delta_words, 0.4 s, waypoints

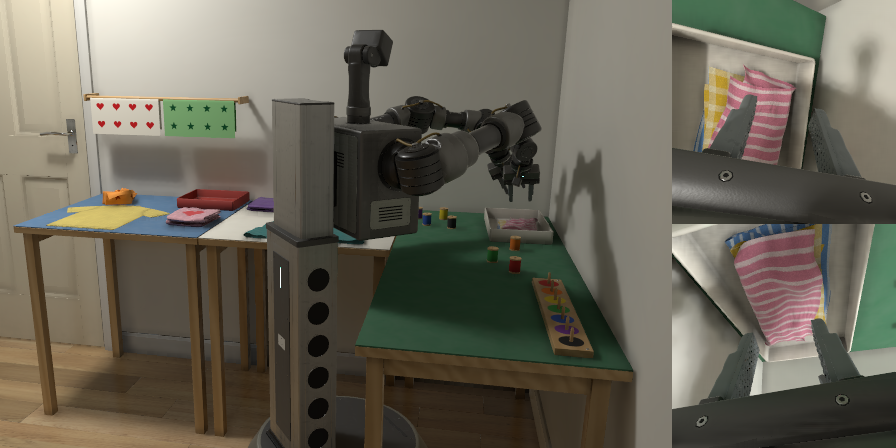R 615 430 2048, 17 87 46, -97 9 21, 50. L 644 431 2225, 49 82 29, 87 -43 -25, 49. Base. Camera 1332, 0 25 97, 100 -1 0

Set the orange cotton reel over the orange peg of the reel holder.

R left 14 down 3 near 42 tipnear 8 ccw 4 tipleft 2 L left 83 down 2 away 30 tipnear 14 ccw 22 tipleft 6 B500500500
